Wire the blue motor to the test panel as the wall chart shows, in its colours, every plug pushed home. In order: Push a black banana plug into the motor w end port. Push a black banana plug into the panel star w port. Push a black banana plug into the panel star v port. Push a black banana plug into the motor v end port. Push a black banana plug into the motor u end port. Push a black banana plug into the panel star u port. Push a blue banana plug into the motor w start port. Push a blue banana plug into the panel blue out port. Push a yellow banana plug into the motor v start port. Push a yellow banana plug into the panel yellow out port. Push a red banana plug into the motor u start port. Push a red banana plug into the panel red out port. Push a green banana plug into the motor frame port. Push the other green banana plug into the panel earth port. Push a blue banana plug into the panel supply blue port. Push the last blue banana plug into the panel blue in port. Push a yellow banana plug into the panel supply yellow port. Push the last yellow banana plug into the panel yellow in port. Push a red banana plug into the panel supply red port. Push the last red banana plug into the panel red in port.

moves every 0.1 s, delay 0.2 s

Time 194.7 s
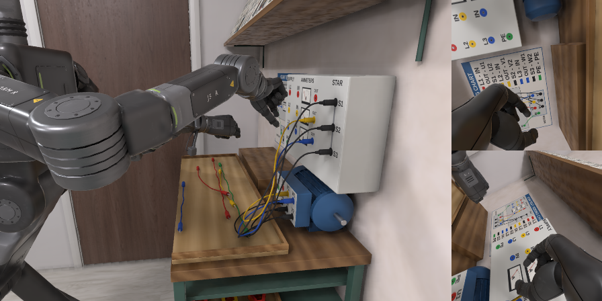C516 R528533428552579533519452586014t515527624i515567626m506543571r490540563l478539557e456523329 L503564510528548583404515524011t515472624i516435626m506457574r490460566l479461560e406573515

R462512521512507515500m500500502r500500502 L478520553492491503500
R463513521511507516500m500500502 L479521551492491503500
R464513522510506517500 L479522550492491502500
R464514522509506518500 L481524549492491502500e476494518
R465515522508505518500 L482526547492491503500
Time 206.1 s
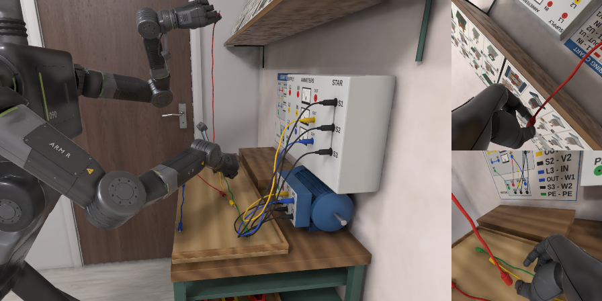C516 R495588484473567569593500537014t515527624i515567626m506543574r490540566l479539559e444564374 L493460500567479571427500568001t513466625i516443626m507456565r490458559l479460553e433522532

hold
hold
hold
hold
hold
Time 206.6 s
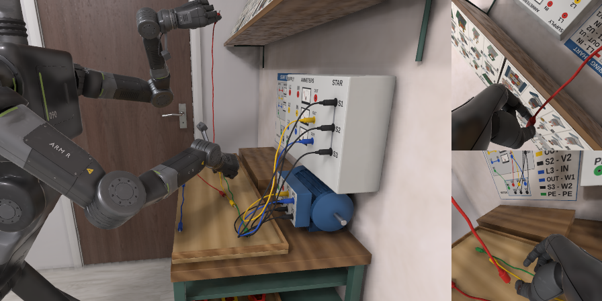C516 R495588484473567569593500537014t515527624i515567626m506543574r490540566l479539559e444564374 L493460500567479571427500568001t513466625i516443626m507456565r490458559l479460553e433522532

hold
hold
hold
hold
hold
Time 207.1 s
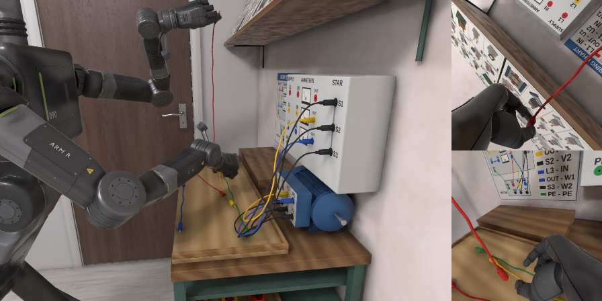C516 R495588484473567569593500537014t515527624i515567626m506543574r490540566l479539559e444564374 L493460500567479571427500568001t513466625i516443626m507456565r490458559l479460553e433522532

hold
hold
hold
hold
hold
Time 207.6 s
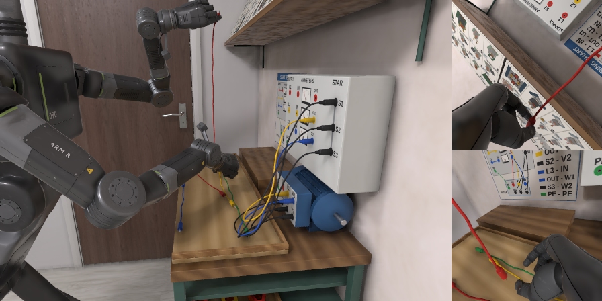C516 R495588484473567569593500537014t515527624i515567626m506543574r490540566l479539559e444564374 L493460500567479571427500568001t513466625i516443626m507456565r490458559l479460553e433522532

hold
hold
hold
hold
hold
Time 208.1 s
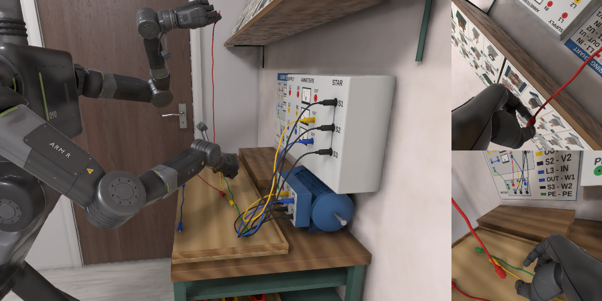C516 R495588484473567569593500537014t515527624i515567626m506543574r490540566l479539559e444564374 L493460500567479571427500568001t513466625i516443626m507456565r490458559l479460553e433522532

hold
hold
hold
hold
hold
hold
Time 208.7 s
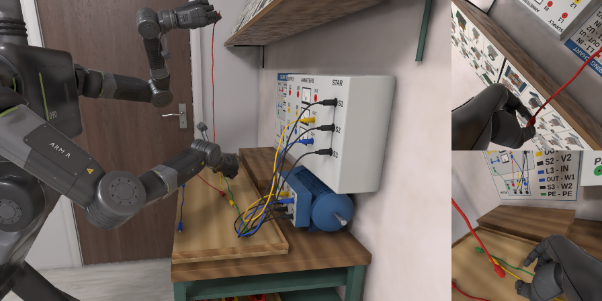C516 R495588484473567569593500537014t515527624i515567626m506543574r490540566l479539559e444564374 L493460500567479571427500568001t513466625i516443626m507456565r490458559l479460553e433522532

hold
hold
hold
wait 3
R494499507500500498500t500501500i500499500
R489499516499500497500e498501512
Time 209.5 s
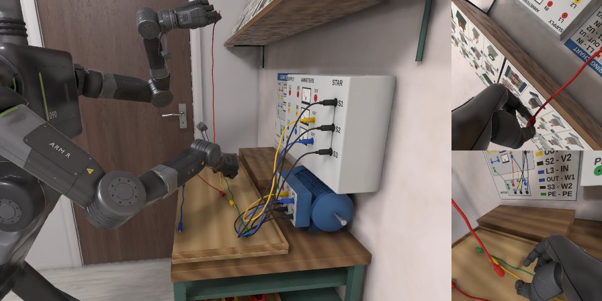C516 R495588484473567569593500537014t515527624i515568626m506543574r490540566l479539559e444564374 L493460500567479571427500568001t513466625i516443626m507456565r490458559l479460553e433522532

R486499524e497501518
R488499524500500498500e497500519
R490499519e498499515
R494500511e501497508
R497499504e502497503 L499499497
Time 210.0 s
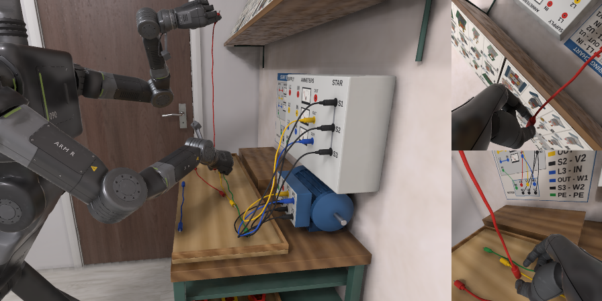C516 R490589494475568569593497537012t515527624i515567626m506543574r490540566l479539559e443564381 L492460500567479572427500568001t513466625i516443626m507456565r490458559l479460553e433522532

hold
hold
hold
R499499499t500505500i500494500
hold
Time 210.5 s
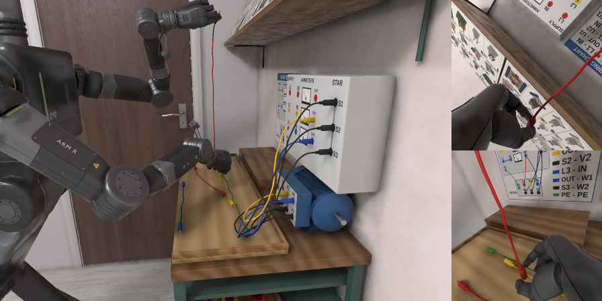C516 R489589495475568569593497537012t515527624i515567626m506543574r490540566l479539559e444563382 L493460500567479571427500568001t513466625i516443626m507456565r490458559l479460553e433522532

Rt500505500i501494500
Rt500504500i501494500
Rt500504500i501494500
Rt499502500
Rt500504498i500495498
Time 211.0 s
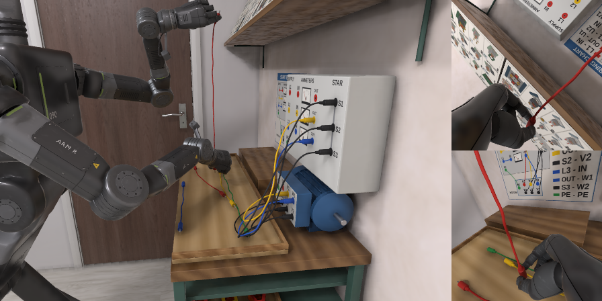C516 R489589495475568569593497537003t515533625i516559626m506543574r490540566l479539559e444564382 L493460500567479572427500568001t513466625i516443626m507456565r490458559l479460553e433522532

Rt501509497i501492497m500500497r500500497l500500498
Rt501511496i501490496
Rt501511497m500500497r500500497l501500497
R499495499m500500497r500500497
R499488499m500500497l501500498e509491497
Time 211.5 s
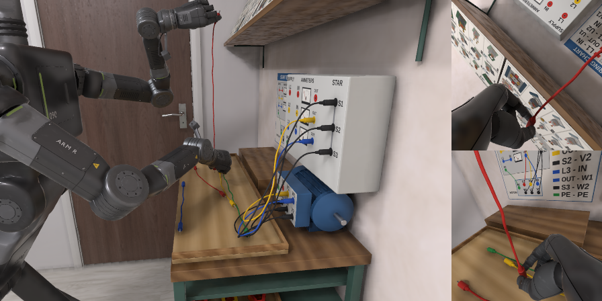C516 R489589495475568569593497537001t515534624i516557626m506543571r490540563l479539557e444564382 L493460500567479571427500568001t513466625i516443626m507456565r490458559l479460553e433522532

R499482499m500500497r500500497l500500498e512487495
R500479499
R499484498m500500497r500500497l500500498
R499490499
Rm500500497r499501498l500501498
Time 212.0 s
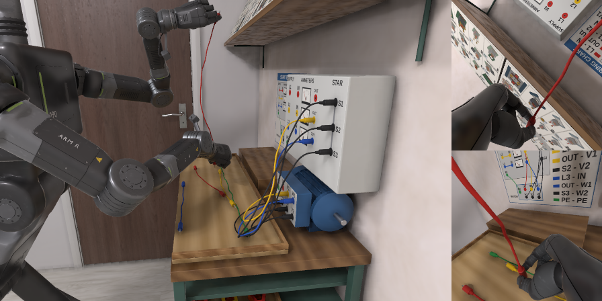C516 R489582495475568569593497537001t515534624i516557626m507544567r491540559l479540554e447560380 L493460500567479571427500568001t513466625i516443626m507456565r490458559l479460553e433522532

hold
hold
R499496495498500497500t502511497i502489496m500501498r500501499l500501499 L497503496499501501500
R498492491496500494500 L495508494498502504500
R497486484494499489500t502512496r500501499l500501499 L492517490496504507500m500500501
R496481478492498485500r500502499 L489524485495506510500
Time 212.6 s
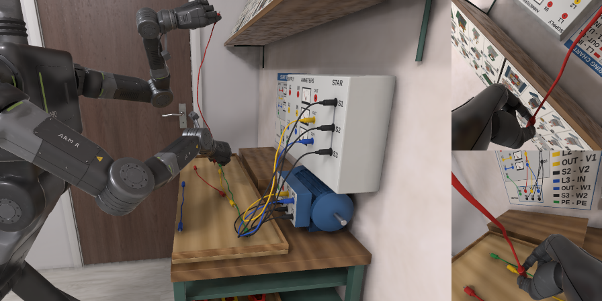C516 R489581494477570568593495537001t515534624i516557625m507544563r490541557l478541552e448559379 L492462500568481571427500569001t513466625i516443626m507456565r490458559l479460553e433523532

R497478472492497482500 L488531481494506511500
R497475468492497481500 L487535477493506512500
R497474462492496481500e509489465 L488541473493505513500t501491497i502509497
R497473459493496481500e508487462 L489545470494505513500t501490497i502510497m500500499r500500499l500499499
R498474457493496480500e505488460 L490547468494505513500t501489496i502511496m500499498r500499498
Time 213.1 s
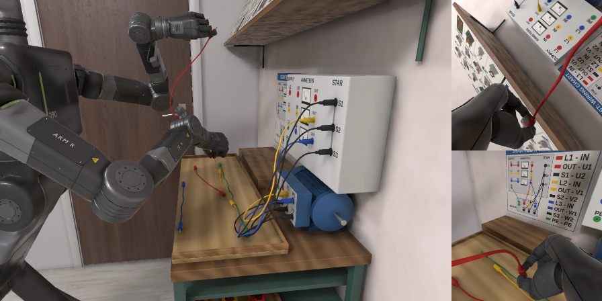C516 R489571481496582557587475542001t515535624i516558626m507545563r490543556l478542551e451557366 L487477491576501565435495576001t513466625i516443626m507456566r490458559l479460553e434528529

R498474456494497480500e501488459 L491547468493505513500t501490497i501509497l500499499
R499476456494497481500 L493548467493505513500t502491497i501508497
R500476455494498480500 L495549466493505513500t502492498i501506498
R500478455494499480500 L497548466493504513500t502493498m500501501r500501501
R501480455494500481500 L499547467493504513500m500501502l501501501
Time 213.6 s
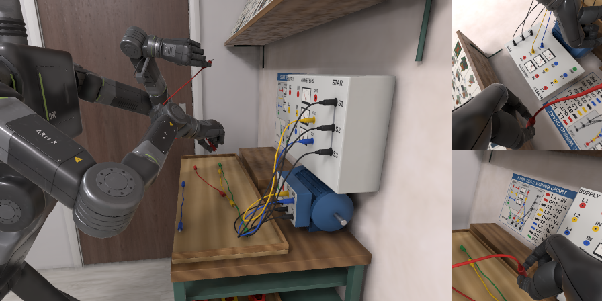C516 R490559459522584549572452550001t515535624i516558626m507545563r490543556l478542551e451551346 L484503475579525557444490582001t512466624i516443626m507455564r490457557l478458552e435540520

R502481455494502481500 L501548467493505512500r500501502
R503481454493504481500e485488462 L503549467492506512500l500501501
R504482454492506482500e485488465 L506548467491506512500
R505484455491509484500e486488470 L508548468491506511500m500500501l500500501
R507486456491512487500 L511548470491506509500
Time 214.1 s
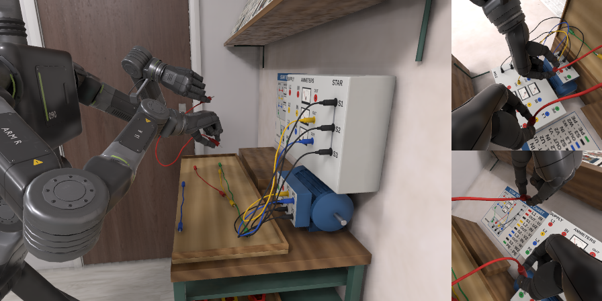C516 R493549436551577538554436555001t515535624i516558626m507545563r490543556l478542551e445546326 L485528458575548545453490588001t513466624i517443626m507456566r490458559l478460553e431554511

R509486457490514489500 L514548471490507508500t502491498i500508497l501500500
R512487458489515492500 L519547473489507507500t502490498i501509497m500500499r500499499l500499499
R514487459488515494500 L523546476488508506500t502489497i501510497m500499498r500499498l500499498
R517489460487515495500e500485491 L528545479488509503500t503488496i502511496m500500497r500499498
R519491464486515495500e503486495 L532543481488510501500t503487496i502513496m500499497r500500498
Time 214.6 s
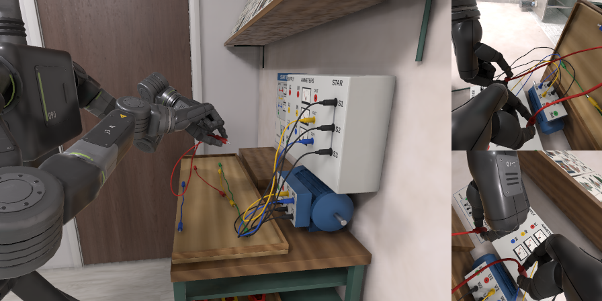C516 R499542413572569512553435554001t515535624i516558626m507545563r490543556l478542551e440540316 L493553442570566528464499593001t513466625i516443626m507456566r490458559l478459553e423566506

R521493471486514495500e506490500 L538541485488511500500l500500499
R521495479487512494500 L541536489489511500500t502487496
R520498487490508495500 L541530495490511501500r499499499
R517498493493505496500 L539522498490510501500
R512498497496502497500 L536515502492508501500
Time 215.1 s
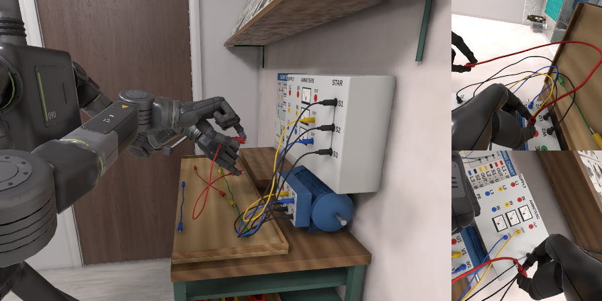C516 R509538396577561480560442555001t515535624i516558626m507545563r490543556l478542551e442536316 L510575433570571503480516597001t513465624i516443626m507455563r490457556l478459551e422567506

R505498499498501498500 L532510503494505501500
R501498499 L528506504497503500500
L523503503
L517500503t502491498i501509497
L511499502t502494498i501506498m500501501r500501501l501500501
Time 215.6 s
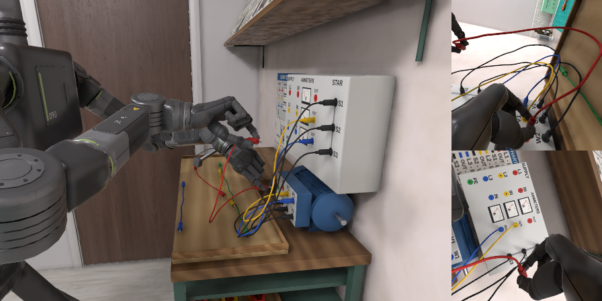C516 R514538394578557475560443556001t515535624i516558626m507545563r490543556l478542551e443536317 L527582433568572488489525596001t513465624i516443626m507455563r489457556l478459551e430560503

Lt502493498m500501502r500501502
Lm500501503l501501502
Lr500501502
hold
L499499501
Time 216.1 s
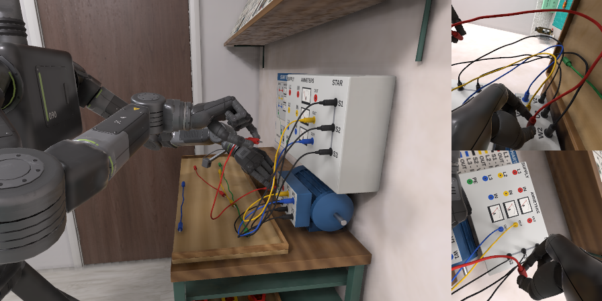C516 R514538394578557475560443556001t515535624i516558626m507545563r490543556l478542551e443536317 L531583433568572488490526596001t513466624i517443626m507456566r490458559l478460553e432559502

hold
hold
R498499503 L499499502
hold
hold
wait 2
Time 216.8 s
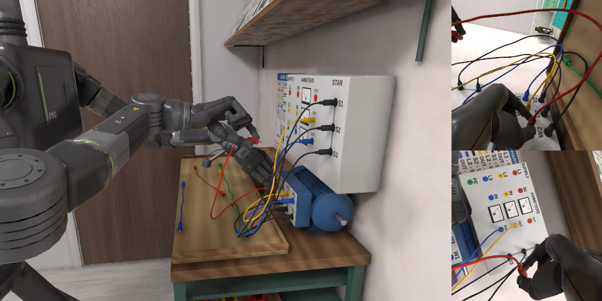C516 R514538395578557475560443556001t515535624i516558626m507545563r490543556l478542551e443536317 L531583433568572488490525596001t513466624i517443626m507456566r490459559l478460553e432559502

L499499501500499500500
L500499500
L502498500500498500500
L503498500500498499500
L504498501500498499500
L505499501
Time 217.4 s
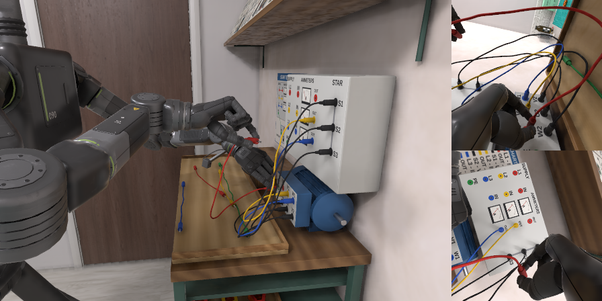C516 R514538395578557475560443556001t515535624i516558626m507545563r490543556l478542551e443536317 L532583433568572490488525596001t513466624i517443626m507456566r490459559l478460553e432559501

L505498501
L505498501
L504499502
L504499502t501492498i501507498
Lt501490497i501509497
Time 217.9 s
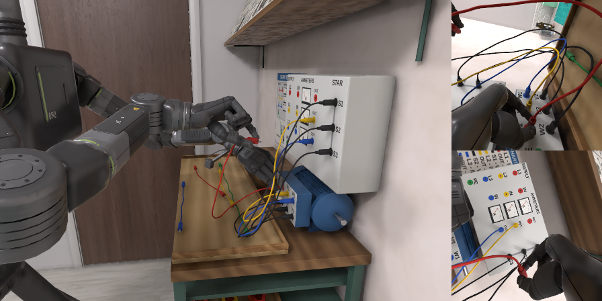C516 R514538395578557475560443556001t515535624i516558626m507545563r490543556l478542551e443536317 L534583433569572490487525596001t514466624i517443626m507456566r490459559l478460553e433558500

Lt501489497i501510497m500500499r500499499l500499499
Lt501488496i501511496m500499498r500499498
Lt500487496i501512496r500499498l500499498
Lm500499498r500499498
hold
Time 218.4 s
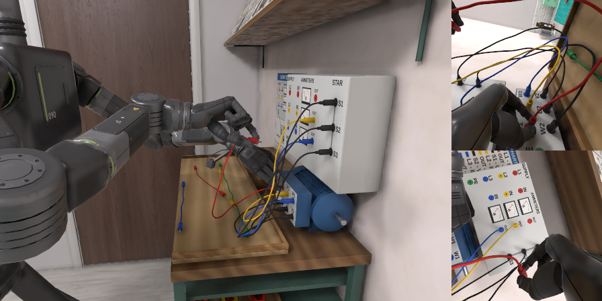C516 R514538395578557475560443556001t515535624i516558626m507545563r490543556l478542551e443536317 L535583433569572490487526596001t514465624i516443626m507455564r490458558l478459552e434558500

Li502513495
hold
hold
hold
hold
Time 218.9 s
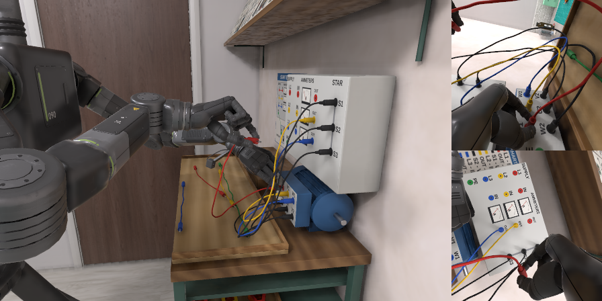C516 R514538395578557475560443556001t515535624i516558626m507545563r490543556l478542551e443536317 L535583433569572490487526596001t514466624i516444626m507455563r490457556l478458551e434558500

hold
L499499501t501490497i502510497
Lt500496499i500504499
L497501502500501500500t500501500i500499500
L495502502
L495502501500501500500t503486496i503515495m499502510r500503509l501502507
Lt504476492i505525490m500502506r500502506l501502505
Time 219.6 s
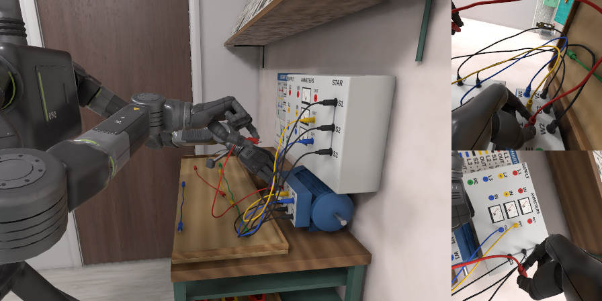C516 R514538395578557475560443556001t515535624i516558626m507545563r490543556l478542551e443536317 L535583434569572490487525596003t513467624i516442626m507455563r490457556l478458551e433558500

L499500501t504479493i504523491m500500501r500500501l501500501
L502499503t504476490i505526488m500500497r500500497
L506498504t505473488i506530485m500500497r500500497
L508498506t505470486i507533483m500500497r500499497l500499498
L510499508t505467484i507536480r500499497
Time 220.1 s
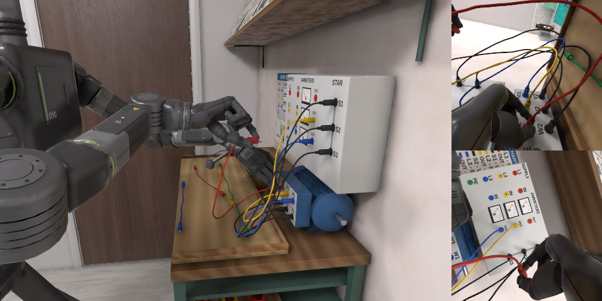C516 R514538395578557475560443556001t515535624i516558626m507545563r490543556l478542551e443536317 L534583434569572489488526596000t514464624i516443626m506456567r490459560l479459554e433558500

L513499509t505464481i508539476m500499498l500499498
L514499509m500499498r500499498
L513499508500499499500t505464481
L507501504
L500501501
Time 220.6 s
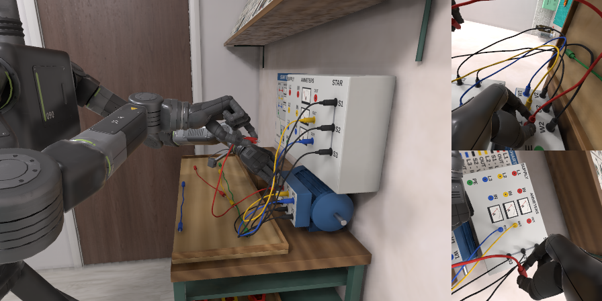C516 R513538394578557475560442556001t515535624i516558626m507545563r490543556l478542551e443537317 L536583434568572489489526596000t515463624i517442626m507455563r490457556l478458551e435556499

Rt501511497i502488496 L498501500
L499501500
hold
hold
hold
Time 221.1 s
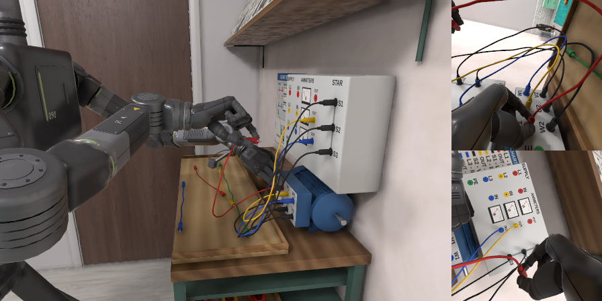C516 R514538395578557475560443556002t515534624i516557626m507545563r490543556l478542551e443536317 L536583434569572489488526596000t514463624i516442626m507455563r490457556l478458551e434557499

hold
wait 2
Lt507466483i508537479
R496498500499498501500 Lt503482493i503519492
R492496500499495503500 Lt500501500i501500500
R485493500499492506500 L499499502i500499500
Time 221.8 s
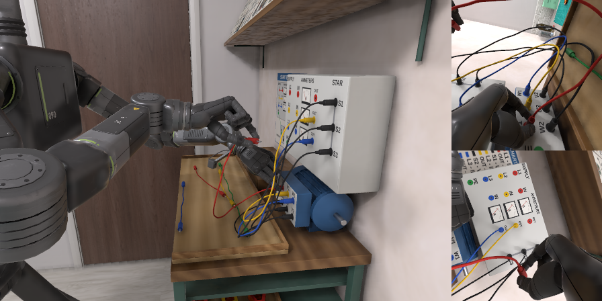C516 R514538395578557475560443557002t515534624i516557626m507545563r490543556l478542551e443536317 L536583434569572489488526596000t514463624i516442626m507455563r490457556l478458551e434557499

R480491501499489509500 L497497503t500501500i500499500
R477486505498488511500 L492492503t500501500i500499500
R478481510498487512500 L486487503t500503500i500498499
R483476516499487512500e507473498 L477486502t501506500i500495498m500499503r500502503l500500502
R491474520499488512500 L470487501500499500500i499496499m500502507r500502506l501502505
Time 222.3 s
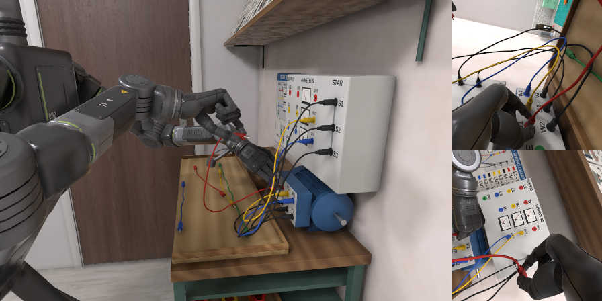C516 R505533397572568487556454568002t515534624i516557626m507545563r490543556l478542551e441528311 L533581434569572489488526596004t513466624i516439626m507455563r490457556l478458551e433558502

R502475522500488512500 L463486500502497498500m500501504r500501504l500501503
R511476523500487512500 L458484500504494496500m500501506r500500502l500502505
R518479522501485510500 L454479502506489494500i500501500m500500505r500500502l500501504e470524504
R522482521502484507500 L455472506507486492500m499500505l501501503e471526496
R526486518503484503500 L461464512508484491500t501500501r500500502l501500502
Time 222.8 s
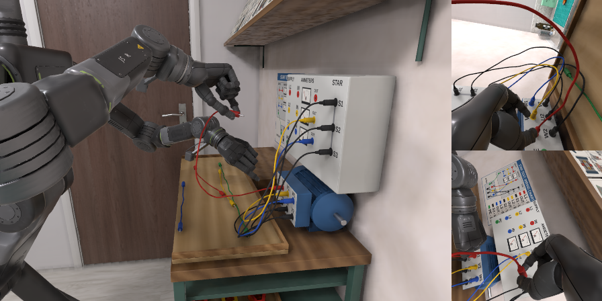C516 R507523408558581501547465581002t515534624i516557626m507545563r490543556l478542551e448517316 L515574435573569499482521596010t514471624i515435625m507457571r490459562l478461558e422565509

R529488516503484499500 L470460518508483491500r500500502
R532491514503485495500 L483456523509482491500m500500501r500500502
R533494512503485493500 L495456526509482491500r500500502
R533498510502485491500t502511497 L509456527509483490500
R534499509502486490500 L520459528509483490500r500501501
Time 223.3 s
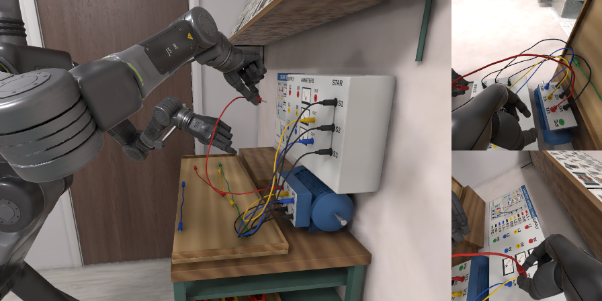C516 R521517416557580520523461589001t515534624i516557626m507545563r490543556l478542551e453516322 L503554445578555529457513590010t515471625i515435625m506457574r490459565l479461560e418570505

R532500508502486490500 L530466526509483491500
R530501506501486490500 L537472524509483491500
R526501504500488492500 L543480519509484491500e525479490
R522502503499490495500 L545486516509484490500e525476492
R519500503499494497500 L542493511509484490500e521481487
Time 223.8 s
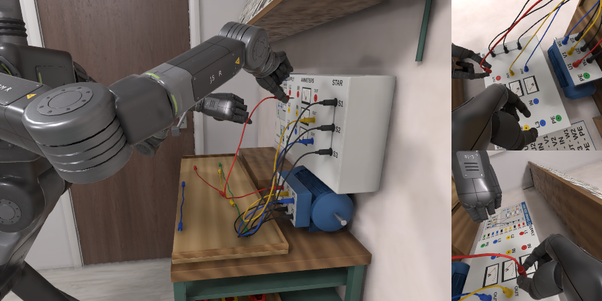C516 R538518420561570536496457590002t516534624i516557626m507545563r490543556l478542551e458520332 L519538459573536559435509575010t515471625i515435625m506457574r490460566l479461560e429562501

R517500503500497498500 L536498508509485491500
R513499503 L526500504507488493500
R508498502 L517500501505492495500
R503498501 L507501500503496497500
hold
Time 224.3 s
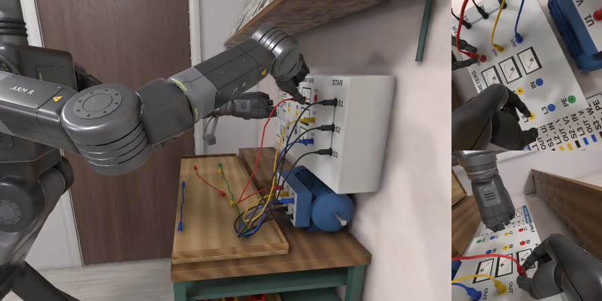C516 R546518421561569540489457590002t516534624i516557626m507545563r490543556l478542551e462520341 L535535463560519578420510559010t515471625i515435625m506457574r490460566l479461560e437556493

hold
L499499501
hold
hold
hold
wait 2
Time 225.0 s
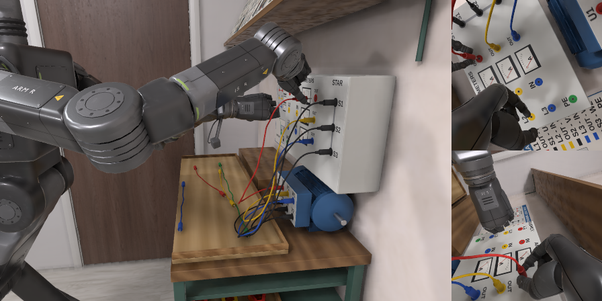C516 R547518421561569540489457590002t516534624i516557626m507545563r490543556l478542551e462520341 L535536463559517579420510559010t515471625i515435625m506457574r490460566l479461560e437556492

hold
Rt502512496i501489496
hold
hold
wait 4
R500498501
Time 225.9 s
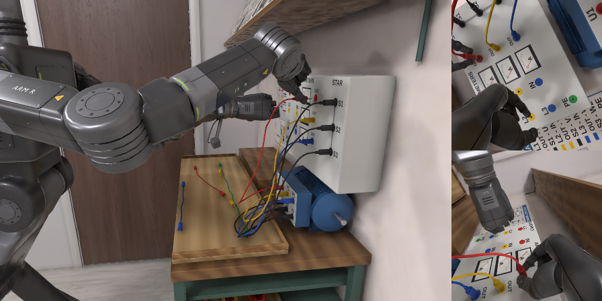C516 R547518421561569540489457590001t516535624i516557626m507545563r490543556l478542551e462520341 L535536463559517579420510559010t515471625i515435625m506457574r490460566l479461560e437556492

R501498502499499500500
R502498502
R503498502500499500500
R505498501
R505498502
R505498502
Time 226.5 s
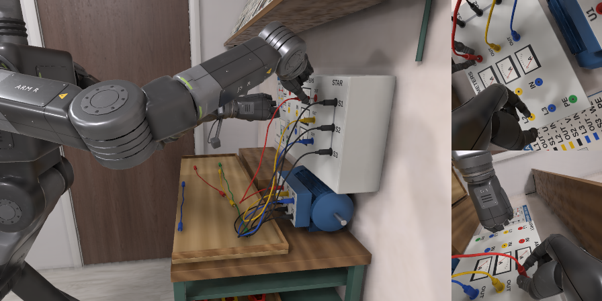C516 R549518422560569540488458590001t516535624i516557626m507545563r490543556l478542551e463520343 L535536463559517579420510559010t515471625i515435625m506457574r490460566l479461560e437556492

R504498502
R504498501
R503499501
R503500501
Rt499511497
